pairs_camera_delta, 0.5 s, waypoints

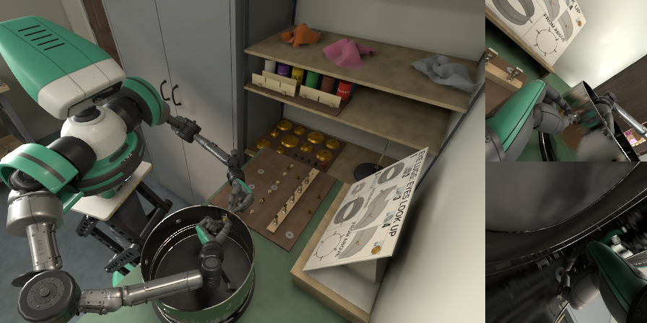R -60 185 854, 46 -60 66, -75 13 65, 2, tips 18 35 106, 19 58 109, 6 45 63, -10 42 56, -22 42 51. L -32 160 882, -47 59 -65, -88 -32 34, 0, tips 15 -39 123, 16 -53 125, 7 -45 62, -10 -43 56, -22 -42 51. Base. Camera 833, 0 -73 -68

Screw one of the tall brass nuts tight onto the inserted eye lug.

R: position x=-1 y=+2 z=+1 rotation rx=-6.0 ry=+7.9 rz=-8.5 grip=+5 thumb thumb_x=+0 thumb_y=-4 thumb_z=+0 index index_x=+0 index_y=+4 index_z=+0 middle middle_x=+0 middle_y=+0 middle_z=+0 ring ring_x=+0 ring_y=+0 ring_z=+0 little little_x=+0 little_y=+0 little_z=+0 | L: position x=-2 y=+1 z=-1 rotation rx=+10.2 ry=-12.7 rz=+14.6 thumb thumb_x=+1 thumb_y=-12 thumb_z=-5 index index_x=+3 index_y=+13 index_z=-5 middle middle_x=+0 middle_y=+1 middle_z=+1 ring ring_x=+0 ring_y=+0 ring_z=+0 little little_x=+0 little_y=+0 little_z=+0 | base forward=+0 left=+0 turn_left=-0.1
